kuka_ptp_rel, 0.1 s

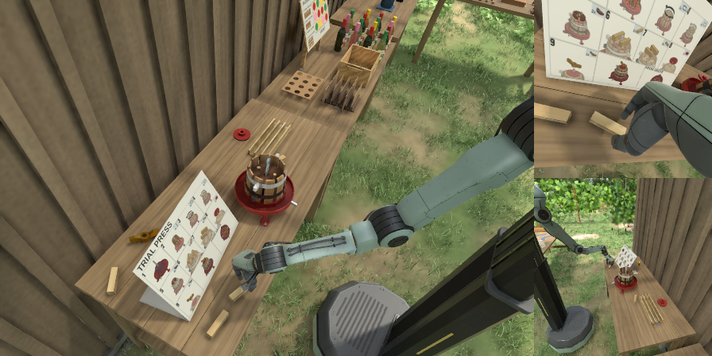R joints -46 28 52 -22 -67 70, 542 415 61, -18 12 -98, 94 -26 -21, 22, tips 19 27 148, 20 85 150, 8 52 90, -13 49 79. Torso joints 829. Base. Camera 288 809 1158, 32 -57 -75, -82 -57 8

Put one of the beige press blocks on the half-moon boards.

PTP_REL {A1 -0.07, A2 0.44, A3 -2.03, A4 -0.33, A5 1.46, A6 0.78}
